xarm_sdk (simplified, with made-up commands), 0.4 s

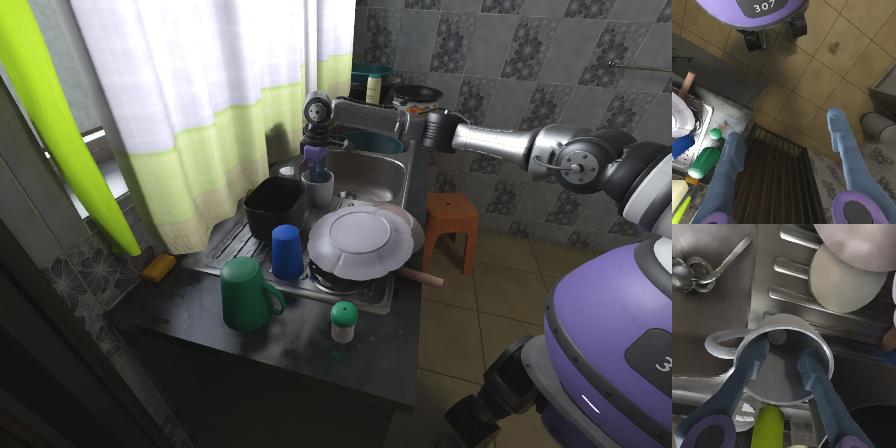R 337 -754 73, 0 0 -100, 72 69 0, 38. L 377 -8 355, 0 0 -100, 0 100 0, 100. Camera 693 -64 510, -42 -68 -60, -87 50 4
right.set_servo_cartesian([337.1, -753.5, 73.1, 179.9, 0.1, 133.9])
right.set_gripper_position(323)
left.set_servo_cartesian([376.9, -8.0, 355.0, -179.9, 0.0, -179.9])
left.set_gripper_position(850)

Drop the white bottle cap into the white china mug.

right.set_servo_cartesian([337.0, -753.4, 83.9, 180.0, 0.1, 133.9])
left.set_servo_cartesian([376.8, -7.9, 355.0, -179.9, 0.0, -179.9])
